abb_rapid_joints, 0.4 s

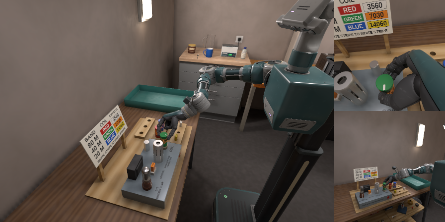R joints 73 28 -90 116 23 -71 134, 536 106 134, 22 64 -73, 93 -37 -4, 31, tips 15 21 125, 24 67 126, 6 67 125, -10 42 56, -22 42 51. Torso joints 671. Base. Camera 397 721 668, 17 -83 -54, -98 -20 0
MoveAbsJ [73.2,28.1,-90.0,115.7,22.9,-71.0,134.3], vmax, fine, tool0;
g_MoveTo 31.0;
Set_thumb [15.1,21.3,124.5];
Set_index [23.8,67.2,125.7];
Set_middle [6.0,67.4,125.1];
Set_ring [-10.4,42.2,56.1];
Set_little [-21.8,42.0,50.7];
Set_torso [671.0];
Set_base [0.0,0.0,0.0];

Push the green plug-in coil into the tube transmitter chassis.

MoveAbsJ [75.6,27.2,-87.4,118.2,26.6,-75.1,133.6], vmax, fine, tool0;
g_MoveTo 47.7;
Set_thumb [15.0,15.0,124.5];
Set_index [23.8,77.5,125.8];
Set_middle [6.0,76.9,125.1];
Set_ring [-9.9,40.1,60.9];
Set_little [-21.4,40.3,55.5];
Set_base [0.0,0.1,0.0];
